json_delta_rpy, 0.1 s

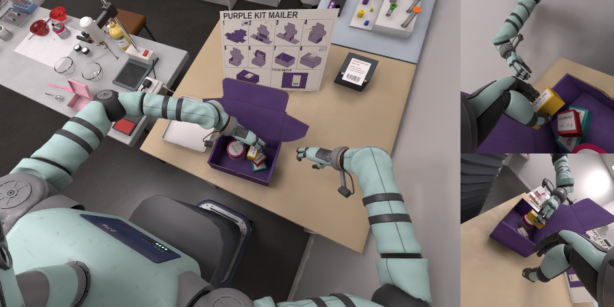R 463 -289 955, 1 9 -100, 16 98 9, 36, tips 13 15 105, 18 64 105, 4 64 105. L 446 -109 933, 2 -30 -95, -7 95 -30, 27, tips 13 -19 105, 17 -58 105, 3 -58 105. Base. Camera 223 -221 1623, 24 25 -94, 43 -89 -13

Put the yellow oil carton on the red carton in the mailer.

{"left": {"position": {"x": 0.1, "y": -2.7, "z": -0.7}, "grip": 0.15}}
